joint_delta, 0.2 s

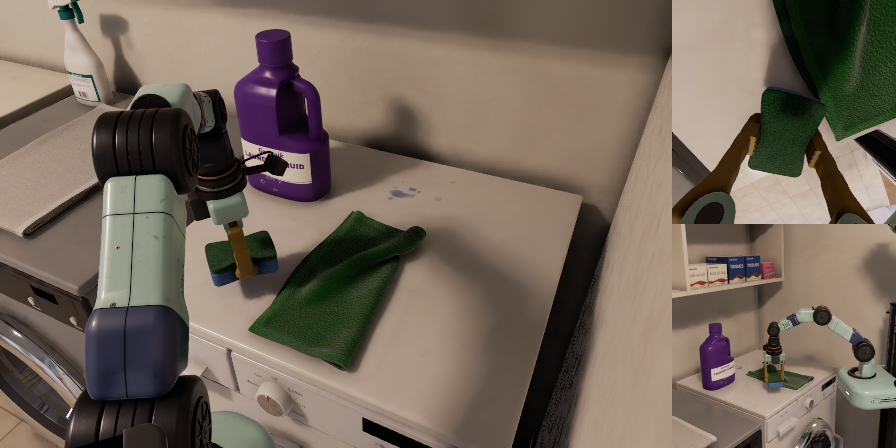R joints 15 42 73 -4 63 75, 414 -108 64, 1 -7 -100, -100 -4 0, 49. Torso joints 696. Camera -193 -84 567, 76 -21 -61, -30 -95 -4

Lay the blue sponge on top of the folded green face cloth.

R559473520503501415499
